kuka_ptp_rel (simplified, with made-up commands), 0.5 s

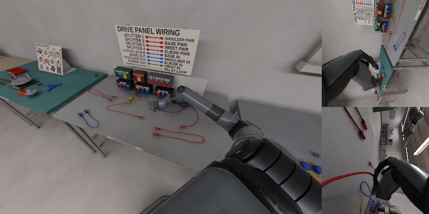R joints 12 55 -10 94 107 -54 -118, 612 -304 60, 73 20 -65, -17 98 11, 0, tips 16 35 107, 25 59 109, 6 45 64, -14 43 57. L joints -67 89 52 135 28 -20 13, 516 391 286, 66 41 -64, -64 75 -19, 15, tips 17 -24 123, 25 -69 125, 6 -44 75, -13 -40 66. Torso joints 689. Base. Head -31 44. Camera 119 -43 598, 62 -37 -69, -51 -86 0

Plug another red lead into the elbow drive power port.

R: PTP_REL {A1 0.62, A2 -2.60, A3 -11.00, A4 7.56, A5 -55.35, A6 17.96, A7 57.26}
R: GRIP(0.1)
L: PTP_REL {A1 -0.09, A2 -0.14, A3 0.10, A4 0.11, A5 0.05, A6 0.00, A7 -0.10}
L: GRIP(15.5)
